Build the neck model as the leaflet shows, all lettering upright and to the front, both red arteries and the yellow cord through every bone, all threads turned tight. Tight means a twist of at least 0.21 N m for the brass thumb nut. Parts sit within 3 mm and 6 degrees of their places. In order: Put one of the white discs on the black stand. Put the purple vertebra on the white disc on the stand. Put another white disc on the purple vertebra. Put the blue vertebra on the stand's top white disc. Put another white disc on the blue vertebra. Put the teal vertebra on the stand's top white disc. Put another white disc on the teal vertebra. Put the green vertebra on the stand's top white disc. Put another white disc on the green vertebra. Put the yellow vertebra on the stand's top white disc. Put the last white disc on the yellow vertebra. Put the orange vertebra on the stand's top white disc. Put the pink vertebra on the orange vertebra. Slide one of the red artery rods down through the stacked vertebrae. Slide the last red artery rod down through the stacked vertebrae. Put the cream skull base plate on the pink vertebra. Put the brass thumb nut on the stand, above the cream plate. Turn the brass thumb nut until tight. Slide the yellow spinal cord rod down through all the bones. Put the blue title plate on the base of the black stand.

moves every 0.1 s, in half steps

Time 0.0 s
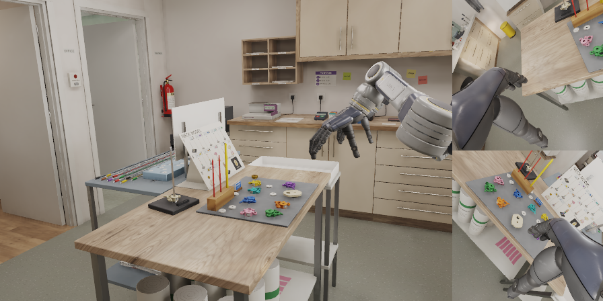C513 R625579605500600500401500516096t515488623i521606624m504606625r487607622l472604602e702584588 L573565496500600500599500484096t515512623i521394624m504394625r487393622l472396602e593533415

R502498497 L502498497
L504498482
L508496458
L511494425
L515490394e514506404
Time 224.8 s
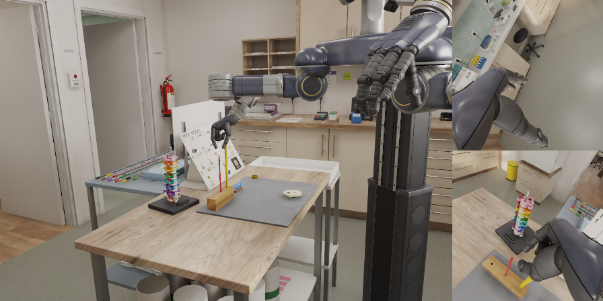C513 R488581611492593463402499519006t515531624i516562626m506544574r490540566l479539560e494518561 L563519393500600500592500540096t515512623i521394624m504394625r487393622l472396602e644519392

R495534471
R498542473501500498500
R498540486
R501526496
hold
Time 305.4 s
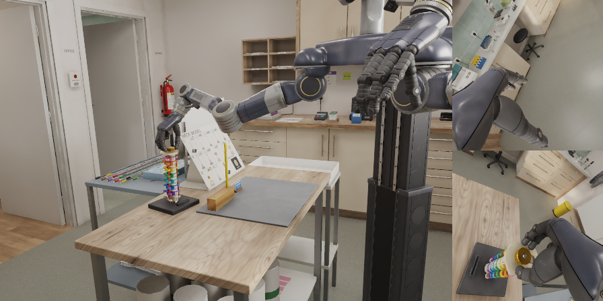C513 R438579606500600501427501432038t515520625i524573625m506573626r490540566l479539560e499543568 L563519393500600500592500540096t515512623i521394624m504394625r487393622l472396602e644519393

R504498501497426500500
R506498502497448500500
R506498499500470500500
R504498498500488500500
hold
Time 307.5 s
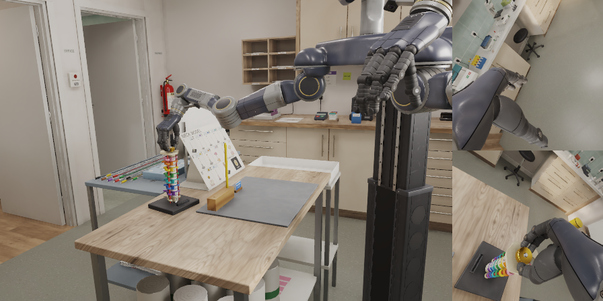C513 R438579607500600500435500424024t515527624i524566625m506566625r490540561l479540555e499542571 L563519393500600500592500540096t515512623i521394624m504394625r487393622l472396602e644519393

R503498500500594500500i498491498l500500498
R503498500501598498500r500501497l500500498
R503498500501600498500e516532406
R503498500501600498500r500501498l500501498
R503498500503600500500
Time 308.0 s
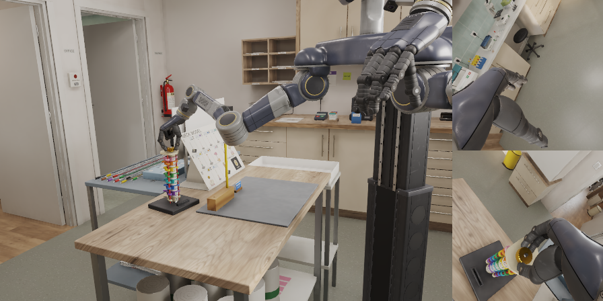C513 R438579606501600500401501517024t514527624i524567625m506566625r490541557l479541552e502552547 L563519393500600500592500540096t515512623i521394624m504394625r487393622l472396602e644519393

R502498501503600500500e521514428
R502498501500600500500r499501499l500501499
R501498498500600500500
R500498500501600498500
R500498500501594498500r500502499
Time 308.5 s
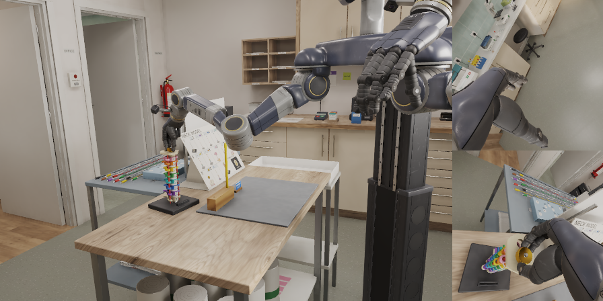C513 R439579606500600499448501585024t514527624i524567625m506566625r490542556l478542551e506553534 L563519393500600500592500540096t515512623i521394624m504394625r487393622l472396602e644519393

R500498500503572500500
R502498501501548498500
R502498501500536497500
R502498501501534498500
R502498501500534500500
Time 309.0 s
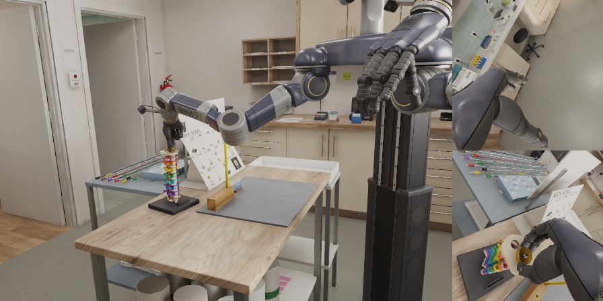C513 R438579606500600500498500600024t514527624i524567625m506566625r490543556l478542551e503550537 L563519393500600500592500540096t515512623i521394624m504394625r487393622l472396602e644519393

R502498501500532500500
R502498501500530500500
R502498501500530500500
R502498501498528499500
R502498501498526499500
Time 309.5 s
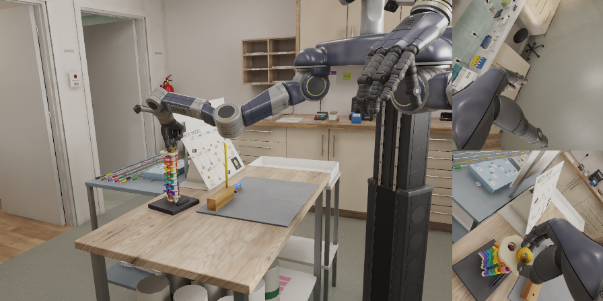C513 R438579606501600500527500596024t514527624i524567625m506566625r490543556l478542551e499545542 L563519393500600500592500540096t515512623i521394624m504394625r487393622l472396602e644519393

R502498501500528500500
R502498501500528500500
R502498501499528502500
R502498501499534502500
R502498501500538500500
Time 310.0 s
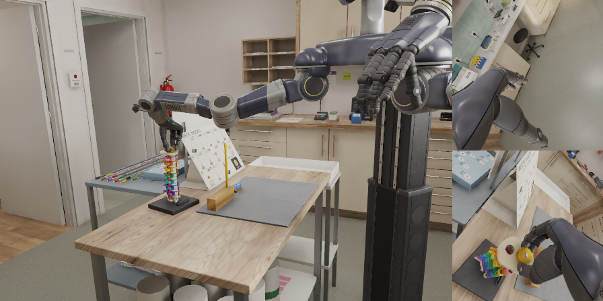C513 R438579606500600500551500586024t514527624i524567625m506566625r490543556l478542551e496538550 L563519393500600500592500540096t515512623i521394624m504394625r487393622l472396602e644519393

R502498501500526500500
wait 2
Rt502514496i499493498m500492497
Rt501505499i500497499m500497499
Rt500499500i500501500m500501500
Rt500498500i500502500m500502500
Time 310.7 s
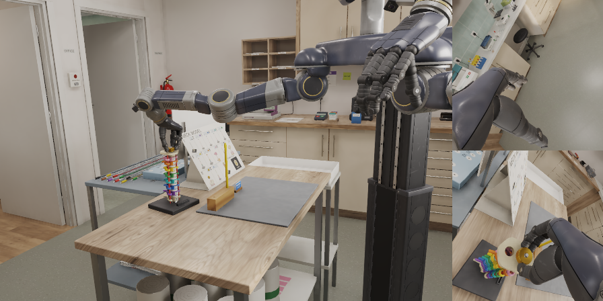C513 R438579606500600500560500580027t513525624i524568625m505567626r490543556l478542551e495534556 L563519393500600500592500540096t515512623i521394624m504394625r487393622l472396602e644519393

Rt500497500i500503500m500503500
Rt500496500i500504500m500504500
Rt501496500i500504500m500505500r500499502l500499501
Rr500498506l501498505
Rr500498504l500498504
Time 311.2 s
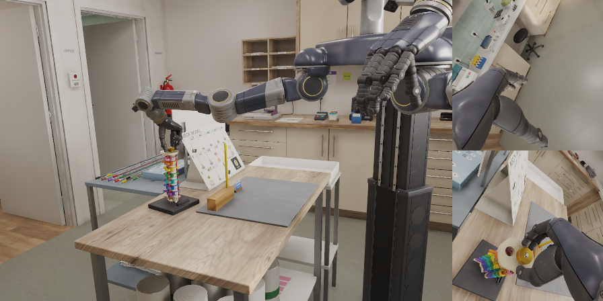C513 R438579606500600500560500580037t514521624i524573625m505573626r490541559l478540554e495534556 L563519393500600500592500540096t515512623i521394624m504394625r487393622l472396602e644519393

Rt501499500r500497504l501498504
Rm501500499r500498504l501498503
hold
R504498501500498500500m501500500l500500502
R503500500500482500500r500500502e502514471
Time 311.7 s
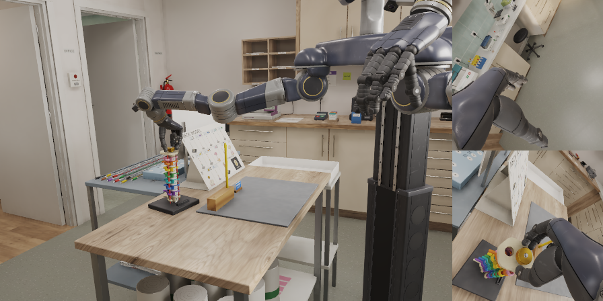C513 R438579606500600500560500580038t515520624i524573625m506573625r490539564l479538558e495534555 L563519393500600500592500540096t515512623i521394624m504394625r487393622l472396602e644519393

R503500500500464500500r500501501l500501501
R503500500500442500500r500501501l500501501
R503498500500424500500r500501501
R503496500500412500500e535556433
R504496501500404500500
